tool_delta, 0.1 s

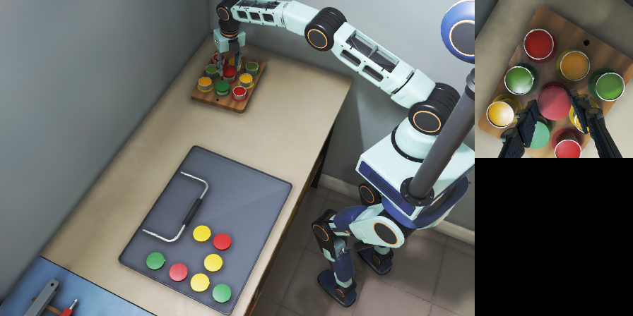R -31 1213 1246, -3 100 8, 91 -1 42, 52. Base. Camera 2072, 0 82 57, 100 0 0

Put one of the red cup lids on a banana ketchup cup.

R499500510500500500497
